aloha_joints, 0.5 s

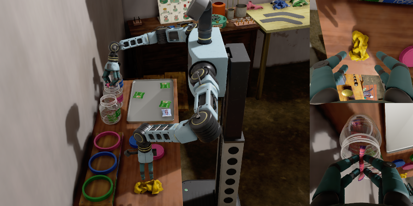R joints 60 50 -64 70 -86 70 33, 581 -276 168, 16 42 -89, -93 37 0, 5, tips 19 -10 129, 19 11 130, -19 12 130, -19 -10 129. L joints 56 91 -86 121 -106 65 -52, 334 383 116, 0 0 -100, 6 -100 0, 66, tips 19 41 131, 19 -41 131, -19 -41 131, -19 41 131. Torso joints 878. Base. Camera 204 1459 1272, 6 -81 -59, -100 -3 -6
[0.974, 1.587, -1.493, 2.117, -1.856, 1.129, -0.912, 0.59, 0.019, 0.041, 0.131, 0.019, -0.041, 0.131, -0.019, -0.041, 0.131, -0.019, 0.041, 0.131, 1.047, 0.872, -1.120, 1.224, -1.502, 1.216, 0.579, 0.05, 0.019, -0.010, 0.129, 0.019, 0.011, 0.130, -0.019, 0.012, 0.130, -0.019, -0.010, 0.129, 0.878, 0.000, 0.000, 0.000]

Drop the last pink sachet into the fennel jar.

[0.975, 1.586, -1.493, 2.116, -1.856, 1.129, -0.912, 0.60, 0.019, 0.041, 0.131, 0.019, -0.041, 0.131, -0.019, -0.042, 0.131, -0.019, 0.041, 0.131, 1.044, 0.871, -1.122, 1.222, -1.505, 1.210, 0.578, 0.01, 0.019, -0.012, 0.129, 0.019, 0.010, 0.129, -0.019, 0.011, 0.129, -0.019, -0.011, 0.129, 0.877, 0.000, 0.000, 0.000]
